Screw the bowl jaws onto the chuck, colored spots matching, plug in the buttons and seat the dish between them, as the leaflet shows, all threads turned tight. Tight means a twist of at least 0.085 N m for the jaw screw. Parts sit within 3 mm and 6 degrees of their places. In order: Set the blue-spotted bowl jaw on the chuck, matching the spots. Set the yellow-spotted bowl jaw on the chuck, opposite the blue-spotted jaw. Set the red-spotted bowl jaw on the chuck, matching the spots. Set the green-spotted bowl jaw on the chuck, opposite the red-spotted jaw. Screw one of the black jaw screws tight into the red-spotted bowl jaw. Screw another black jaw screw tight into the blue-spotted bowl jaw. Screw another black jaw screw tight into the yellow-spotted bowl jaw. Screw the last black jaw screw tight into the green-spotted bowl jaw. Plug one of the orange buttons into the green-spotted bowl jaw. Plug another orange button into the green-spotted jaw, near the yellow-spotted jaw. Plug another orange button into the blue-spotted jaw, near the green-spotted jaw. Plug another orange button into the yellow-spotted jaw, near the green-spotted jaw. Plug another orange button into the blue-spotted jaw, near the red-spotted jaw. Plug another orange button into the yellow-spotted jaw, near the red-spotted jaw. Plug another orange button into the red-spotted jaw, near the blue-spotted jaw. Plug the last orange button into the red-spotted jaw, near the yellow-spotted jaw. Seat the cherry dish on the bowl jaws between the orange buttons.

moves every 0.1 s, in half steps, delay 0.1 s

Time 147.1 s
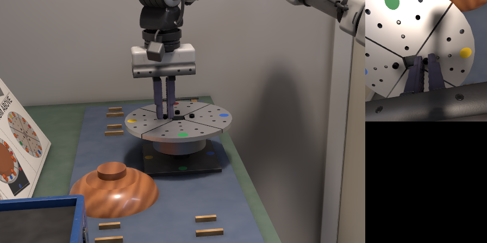C520 R491586492500600500400500497009e553529557

R500498503500622500500
R500498503500622500500e503492500
R500498503501622499500e499502501
R500498503501622499500
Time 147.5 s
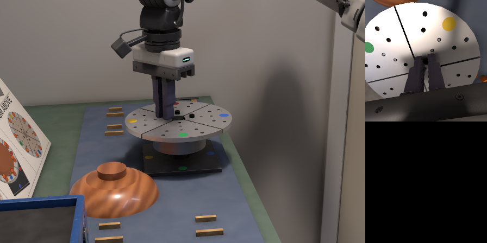C520 R491586492500600500433500574009e554524556

R501498501501622499500e500500500
R501498501500622500500
R501498501500622500500e500506503
R501498501499622499500e499506501
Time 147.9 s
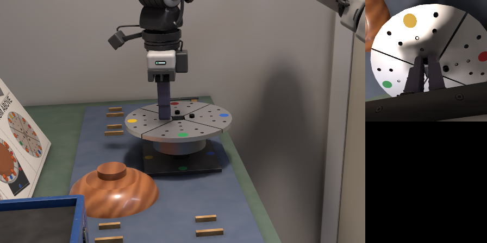C520 R491586492500600500513500599009e554524556

R501498501499622499500
R501498501499622499500e500500500
R501498501501622499500e500500500
R501498501500622497500e499500499
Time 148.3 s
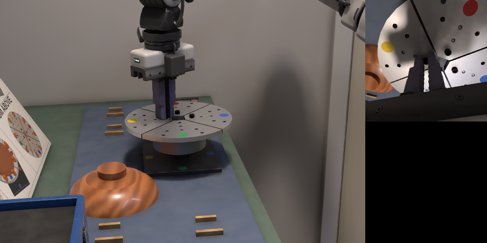C520 R491586492500600499584501554009e554524556

R501498501500618497500e499500499
R500498500500600500500
R500498500500572500510e501492499
R500498500500518500507
